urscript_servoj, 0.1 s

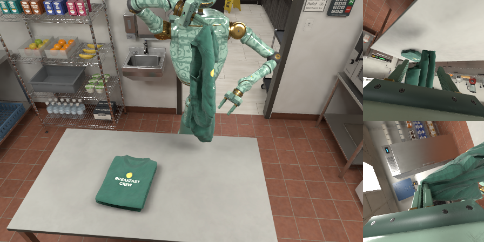R joints 142 27 -114 79 -29 43 48, 506 0 867, 40 84 -36, -15 -32 -93, 2. L joints 18 60 -59 119 46 -27 14, 365 160 261, 49 -62 -62, 79 62 0, 73. Torso joints 604. Base. Camera 1648 -96 1297, -75 -1 -66, -1 100 0
servoj([2.4739, 0.4734, -1.9981, 1.3721, -0.5048, 0.7536, 0.8366]) # right
rq_move(249) # right
servoj([0.3128, 1.0542, -1.0266, 2.0768, 0.8042, -0.4719, 0.2499]) # left
rq_move(86) # left
set_torso([0.604])
set_base([0.000, 0.000, 0.0000])

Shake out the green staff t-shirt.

servoj([2.5686, 0.4483, -2.0917, 1.4346, -0.5166, 0.6500, 1.0033]) # right
rq_move(255) # right
servoj([0.2553, 1.0258, -0.9784, 2.0965, 0.7285, -0.5000, 0.3095]) # left
rq_move(69) # left
set_base([0.000, 0.000, -0.0002])
